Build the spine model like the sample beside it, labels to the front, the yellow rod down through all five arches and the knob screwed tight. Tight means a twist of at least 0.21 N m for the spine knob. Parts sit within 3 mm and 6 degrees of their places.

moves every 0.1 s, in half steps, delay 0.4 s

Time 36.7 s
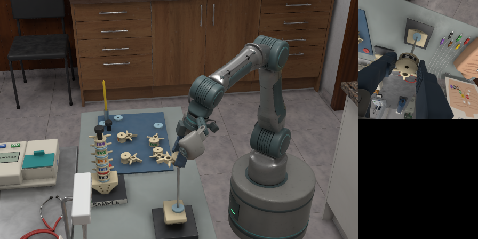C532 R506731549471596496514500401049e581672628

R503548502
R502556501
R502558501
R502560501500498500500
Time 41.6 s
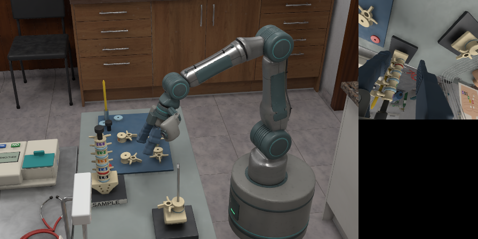C532 R475752594462589476540493409061e587670643

R424532565495490506500
R426540562495492506500
R435550554495492506500
R449556542496494505500
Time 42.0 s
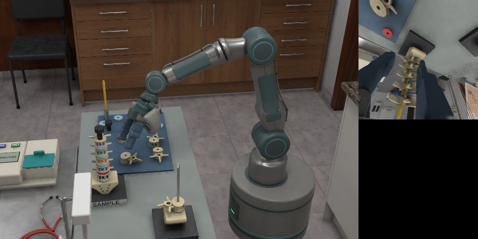C532 R457757609460586469548491413053e574672643

R464556531498496503500
R477554520
R487556510500498503500
R492556507
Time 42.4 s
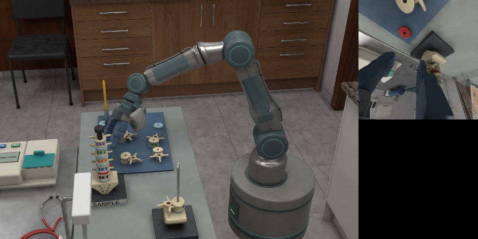C532 R441768622460583462555489417053e558676646

R498550503
R502540501
R503522500
hold
